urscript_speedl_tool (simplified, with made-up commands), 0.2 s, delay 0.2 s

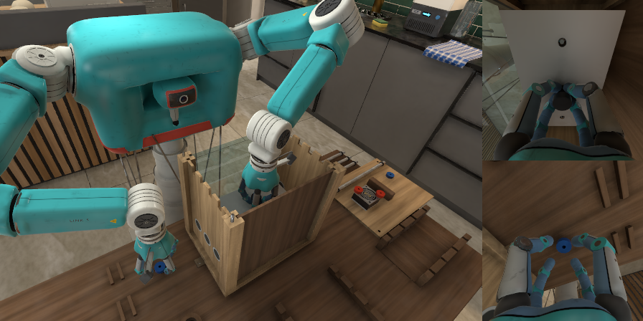R -155 635 330, 0 100 0, -77 0 64, 42, tips 0 -28 123, 27 0 123, 0 28 123, -27 0 123. L 74 521 440, -1 100 0, 98 1 -20, 11, tips 0 11 122, 12 0 123, 0 -14 122, -13 0 123. Base. Camera 650, 5 66 75, 100 -7 0

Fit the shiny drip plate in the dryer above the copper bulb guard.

right: speedl(in_tool([0.000, 0.000, 0.000, 0.00, 0.00, 0.00]), a=5)
right: rq_move(170)
right: set_thumb([0.000, 0.000, 0.000])
right: set_index([0.000, 0.000, 0.000])
right: set_middle([0.000, 0.000, 0.000])
right: set_ring([0.000, 0.000, 0.000])
left: speedl(in_tool([0.001, -0.001, 0.040, 0.00, 0.00, 0.00]), a=5)
left: rq_move(255)
left: set_thumb([0.000, 0.000, 0.000])
left: set_index([0.000, 0.000, 0.000])
left: set_middle([0.000, 0.000, 0.000])
left: set_ring([0.000, 0.000, 0.000])
set_base([0.000, 0.000, 0.00])
